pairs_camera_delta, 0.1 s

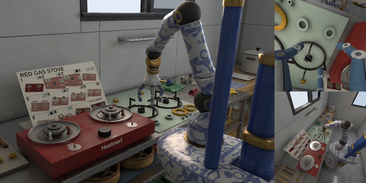R 69 50 1365, -4 95 31, -85 13 -51, 99, tips 0 -57 146, 50 29 147, -50 29 147. Base. Camera 576, 4 -95 -31

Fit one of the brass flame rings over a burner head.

position x=+44 y=+3 z=+28 rotation rx=-0.2 ry=+5.2 rz=+1.7 grip=+1 thumb thumb_x=+0 thumb_y=+0 thumb_z=+0 index index_x=+0 index_y=+0 index_z=+0 middle middle_x=+0 middle_y=+1 middle_z=+0 | base forward=+0 left=+0 turn_left=+0.0
